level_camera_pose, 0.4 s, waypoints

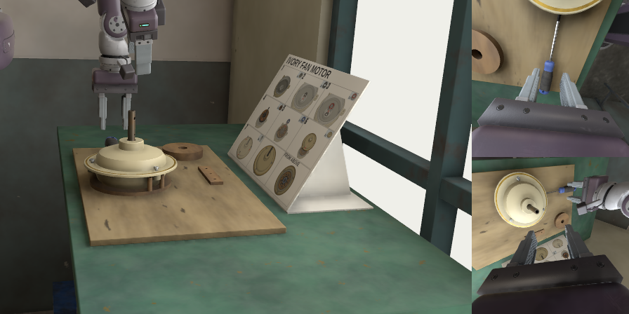R -175 149 1186, -6 85 52, -33 -51 79, 55. L -259 326 1385, -1 100 0, -96 -1 -29, 40. Base. Camera 1238, 2 27 96, 100 -6 0
R456537547494585552467449579055 L435582596499600500404499471040 B500500500

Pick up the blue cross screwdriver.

R464528547496573568464435568055
